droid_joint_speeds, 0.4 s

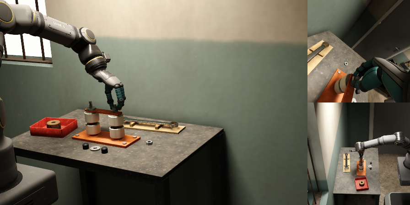R joints -36 40 -40 85 -12 73 110, 505 -44 908, 0 -1 -100, -25 -97 1, 11, tips 12 27 104, 20 50 104, 5 51 106. Torso joints 493. Base. Camera -609 -860 1319, 82 50 -28, 51 -86 -6

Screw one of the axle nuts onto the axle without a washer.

[0.65, 0.64, -0.01, -1.14, 0.93, 1.22, 1.34, 1.00, 0.000, 0.000, 0.000, 0.000, 0.000, 0.000, 0.000, 0.000, 0.000, 0.000, 0.000, 0.000, 0.000]
